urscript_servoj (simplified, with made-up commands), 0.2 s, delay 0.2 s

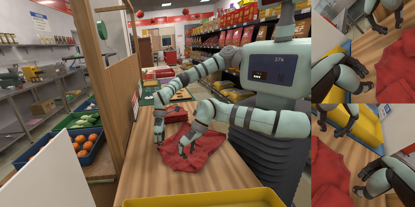R joints 60 40 -52 73 88 -68 17, 592 -143 909, -9 -3 -100, 76 64 -9, 20, tips 12 23 104, 18 55 105, 4 56 105. L joints 67 22 -63 81 64 -90 94, 543 -14 909, -10 -4 -99, -99 7 10, 18, tips 13 -24 104, 18 -54 105, 4 -55 106. Torso joints 296. Base. Camera 840 373 1333, -39 -84 -37, -89 45 -10
right: servoj([1.0466, 0.6972, -0.9071, 1.2756, 1.5309, -1.1810, 0.2943])
right: rq_move(192)
right: set_thumb([0.012, 0.023, 0.104])
right: set_index([0.018, 0.055, 0.105])
right: set_middle([0.004, 0.056, 0.105])
left: servoj([1.1687, 0.3787, -1.1016, 1.4088, 1.1115, -1.5700, 1.6403])
left: rq_move(200)
left: set_thumb([0.013, -0.024, 0.104])
left: set_index([0.018, -0.054, 0.105])
left: set_middle([0.004, -0.055, 0.106])
set_torso([0.296])
set_base([0.000, 0.000, 0.0000])

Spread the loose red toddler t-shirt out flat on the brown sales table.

right: servoj([1.0326, 0.6979, -0.8590, 1.3081, 1.5061, -1.2179, 0.3147])
left: servoj([1.1096, 0.3429, -0.9893, 1.4298, 1.0601, -1.6567, 1.6097])
left: set_index([0.018, -0.055, 0.105])
set_torso([0.275])
set_base([0.000, 0.000, 0.0002])
